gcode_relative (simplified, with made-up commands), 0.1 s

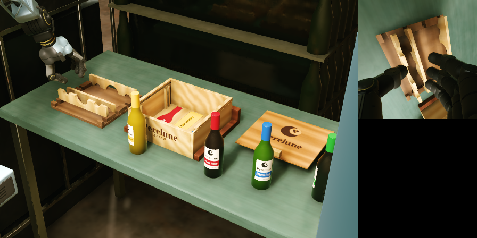R 766 199 1049, 42 -5 -90, 82 -40 41, 36, tips 0 -31 175, 30 28 178, 0 28 178, -30 28 178. Base. Camera -517 -1005 1943, 73 42 -54, 49 -87 0

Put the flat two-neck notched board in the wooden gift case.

G91 G1 X-0.2 Y3.0 Z-7.3 A-0.6 B3.1 C2.3 S35.2
